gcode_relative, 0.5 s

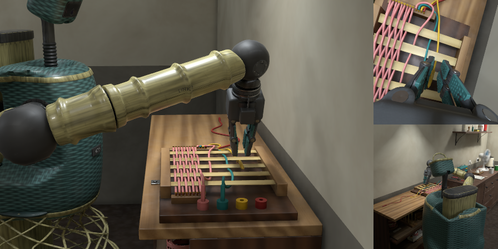R 730 -250 91, -12 33 -94, 94 34 0, 18. Base. Camera 925 -1334 432, -28 92 -26, 96 29 0

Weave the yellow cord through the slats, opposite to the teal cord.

G91 G1 X-6.1 Y18.9 Z-25.5 A-5.1 B-1.7 C-1.3 S18.5
